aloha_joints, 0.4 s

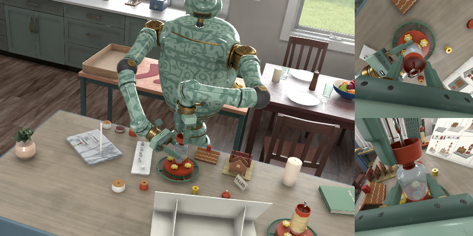R joints 85 -5 -125 52 -130 -41 57, 522 198 910, 2 97 -23, 100 -1 3, 53. L joints 89 38 -78 93 -137 119 153, 521 198 985, 0 0 -100, 65 76 0, 48. Torso joints 322. Base. Camera 1774 768 1855, -78 -38 -50, -49 87 11
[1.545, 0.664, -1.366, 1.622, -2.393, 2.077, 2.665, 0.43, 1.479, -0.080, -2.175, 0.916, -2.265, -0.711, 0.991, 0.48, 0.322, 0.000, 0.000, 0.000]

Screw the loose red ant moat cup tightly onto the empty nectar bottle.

[1.579, 0.672, -1.423, 1.630, -2.350, 2.023, 2.363, 0.39, 1.478, -0.081, -2.177, 0.913, -2.266, -0.713, 0.995, 0.42, 0.321, 0.000, 0.000, 0.000]
